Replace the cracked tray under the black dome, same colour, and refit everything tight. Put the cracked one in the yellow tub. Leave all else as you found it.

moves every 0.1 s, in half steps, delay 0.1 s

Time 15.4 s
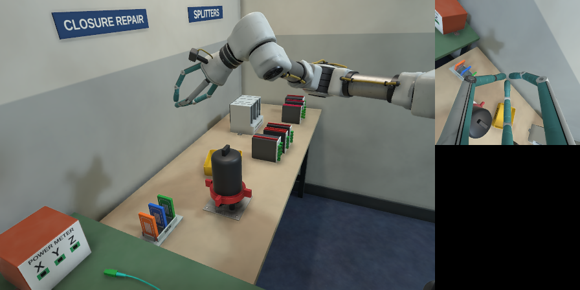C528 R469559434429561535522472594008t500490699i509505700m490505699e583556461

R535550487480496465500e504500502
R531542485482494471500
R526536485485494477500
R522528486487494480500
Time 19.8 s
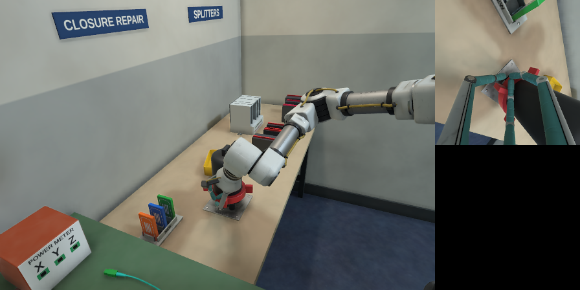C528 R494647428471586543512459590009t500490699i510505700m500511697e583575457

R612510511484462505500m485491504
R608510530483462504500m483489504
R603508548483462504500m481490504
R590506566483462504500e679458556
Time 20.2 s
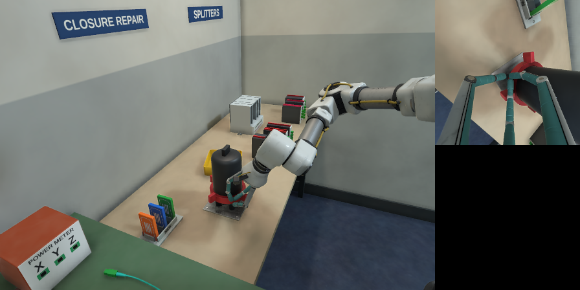C528 R509648428461587529495466594008t500490699i510505700m497509699e603574469

R580508579485462503500m483492502
R558496593486460504500m502501499
R540496603485460503500m506504499
R519496607485460503500m506502499
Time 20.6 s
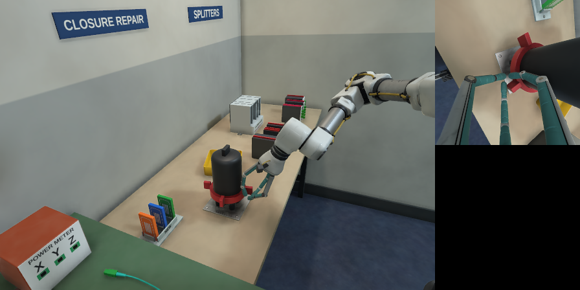C528 R522650438455589513475474593013t500490699i509505700m483499700e629568476

R498494611485462503500m505504499
R477494608485462503500m505505499
R459494603487462501500m505506500
R441496593487462501500m501502500
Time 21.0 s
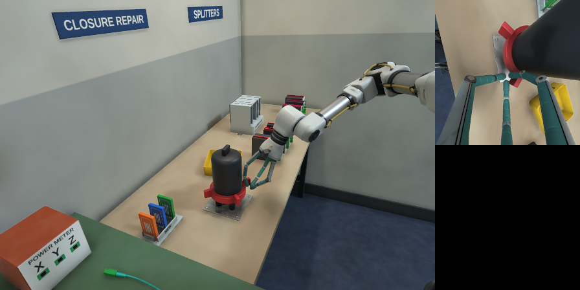C528 R524650451454589498458481589009t500490699i510503700m489503699e642561478

R430496579487462501500i499503500e427486502
R427496560487466501500i498504500m498499500
R433490541488472500500
R465472516496486500500i499504500
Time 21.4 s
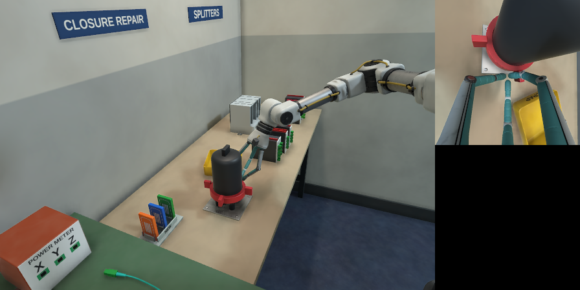C528 R514650466456587480440487579008t500490699i509504699m492506699e634559478

R502452496501500502500
R546440475507516500500
R578444452512530500500i501500500
R587460425516538499500i501498500
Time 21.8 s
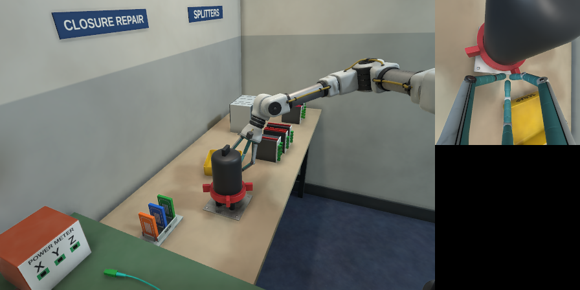C528 R511644468456587477437488577009t500490699i508507699m491506699e632557478

R579476398517542501500
R558488376517544501500
R533492364516546502500e484522498
R503492362514546500500e431526500
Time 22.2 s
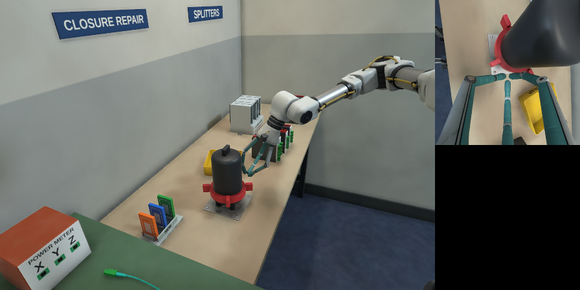C528 R523640456454589495454481587009t500490699i509506699m491506699e644557478

R476492363514546500500
R449494373516546499500
R426496386516546499500
R405496404518546498500e296536446
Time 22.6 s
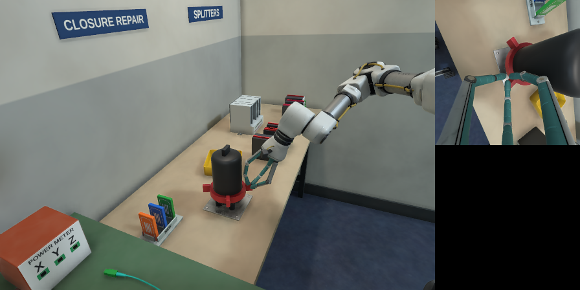C528 R522640437456589513475474593009t500490699i509506699m491506699e629562477

R390496426517546496500e300524430
R382496450517546496500e314514418
R382496472516542495500e341508417
R401496490513536494500e379504428
